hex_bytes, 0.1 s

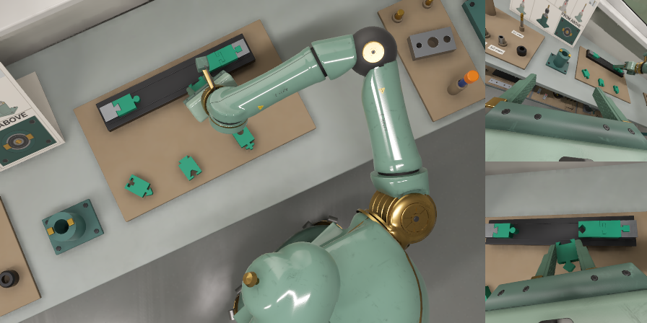R -114 1277 324, -35 83 44, 78 0 63, 36. L -319 1131 -217, -27 55 79, 83 -27 48, 110. Base. Camera 1363, -1 99 12, 100 1 0

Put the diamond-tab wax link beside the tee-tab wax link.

81F80C80C884807743FF7800800800800800800000800800800
